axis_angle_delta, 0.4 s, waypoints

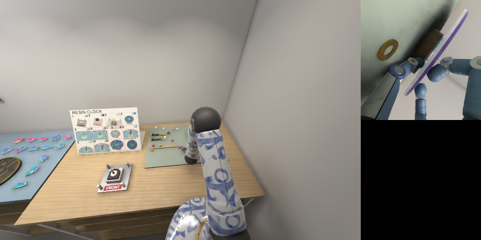R 596 -50 36, 83 -38 -40, 37 -17 92, 10, tips 0 -2 147, 17 9 109, -17 9 108. Base. Camera 26 143 705, 77 -8 -64, -10 -99 0

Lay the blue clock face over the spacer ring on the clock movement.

position: 0.0 0.1 0.7; rotation: -0.43 -0.90 0.01 4.2; gripper: 1.0; thumb: 0.0 0.3 -0.2; index: 0.0 0.0 0.0; middle: 0.0 0.0 0.0
base: 0.0 0.0 0.0
